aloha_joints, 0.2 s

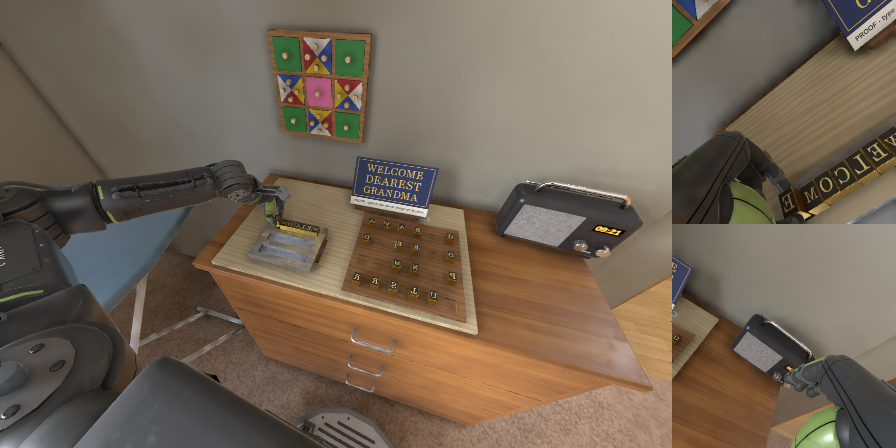R joints 116 67 -75 110 -92 96 -137, 436 -306 353, 0 0 -100, 100 0 0, 96, tips 15 -12 123, 21 106 124, 4 106 125, -13 107 122, -28 104 102. L joints 79 77 -90 109 55 -55 52, 489 388 59, 0 1 -100, -99 -14 0, 10, tips 16 -29 124, 16 -64 125, 7 -45 63, -10 -43 56, -22 -41 51. Torso joints 408. Base. Head 24 45. Camera 97 33 535, 65 28 -71, 40 -92 0
[1.373, 1.348, -1.564, 1.905, 0.962, -0.960, 0.903, 0.11, 0.016, -0.029, 0.124, 0.016, -0.064, 0.125, 0.007, -0.045, 0.063, -0.010, -0.043, 0.056, -0.022, -0.041, 0.051, 2.027, 1.169, -1.316, 1.922, -1.611, 1.672, -2.399, 1.00, 0.015, -0.012, 0.123, 0.021, 0.106, 0.124, 0.004, 0.106, 0.125, -0.013, 0.107, 0.122, -0.028, 0.104, 0.102, 0.408, 0.000, 0.000, 0.000, 0.410, 0.784]

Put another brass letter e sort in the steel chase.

[1.361, 1.344, -1.569, 1.902, 0.947, -0.948, 0.914, 0.00, 0.017, -0.045, 0.119, 0.018, -0.049, 0.120, 0.007, -0.045, 0.062, -0.010, -0.042, 0.056, -0.021, -0.041, 0.051, 2.027, 1.169, -1.316, 1.922, -1.611, 1.672, -2.399, 1.00, 0.015, -0.012, 0.123, 0.021, 0.106, 0.124, 0.004, 0.106, 0.125, -0.013, 0.107, 0.122, -0.028, 0.104, 0.102, 0.408, 0.000, 0.000, 0.000, 0.409, 0.784]
